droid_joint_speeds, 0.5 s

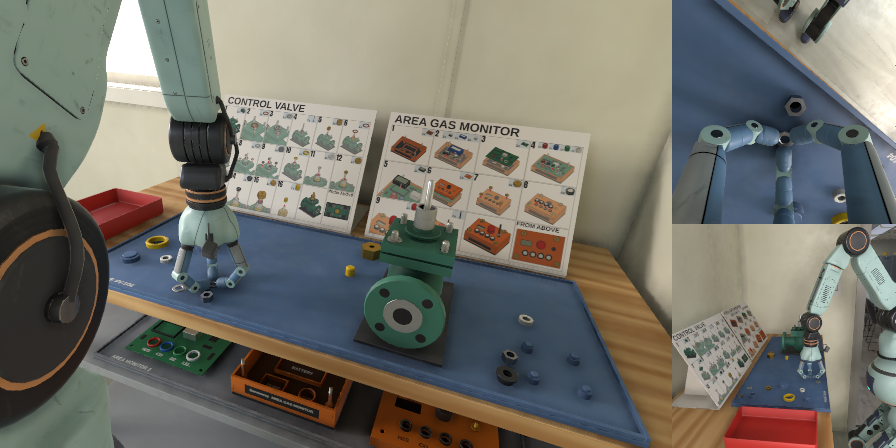R joints -19 21 128 -6 23 -74, 333 126 868, -1 0 -100, -15 99 0, 14, tips 0 -14 133, 14 8 133, -13 7 133. Torso joints 270. Base. Camera -106 -242 1238, 86 30 -41, 36 -93 6

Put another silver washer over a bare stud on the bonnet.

[0.03, -0.24, -0.01, 0.06, 0.25, -0.02, 1.00, 0.000, 0.000, 0.000, 0.000, 0.000, 0.000, 0.000, 0.000, 0.000, 0.000, 0.000, 0.000, 0.000]
